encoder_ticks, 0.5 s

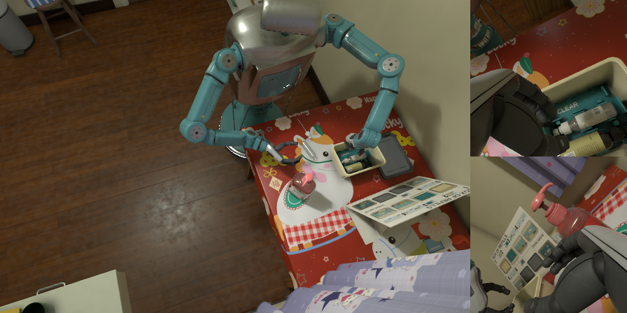R joints 64 50 -104 114 -74 -41 -129, 468 -47 841, 18 98 11, 97 -15 -20, 48, tips 15 15 125, 21 78 125, 4 79 126. L joints 112 22 -121 74 -69 82 57, 563 215 820, 39 25 -88, 90 8 42, 31, tips 15 -23 125, 21 -70 126, 4 -70 125. Torso joints 210. Base. Camera 834 -537 2061, -34 17 -93, 39 92 3
2773,2613,863,3345,1204,1583,583,48,15,15,125,21,78,125,4,79,126,3317,2294,670,2890,1258,2980,2697,31,15,-23,125,21,-70,126,4,-70,125,210,0,0,2048

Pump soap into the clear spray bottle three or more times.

2766,2522,875,3450,1652,1356,256,48,15,15,125,21,79,125,4,79,126,3315,2292,670,2886,1258,2980,2696,32,15,-23,124,21,-70,126,4,-70,125,210,0,0,2048
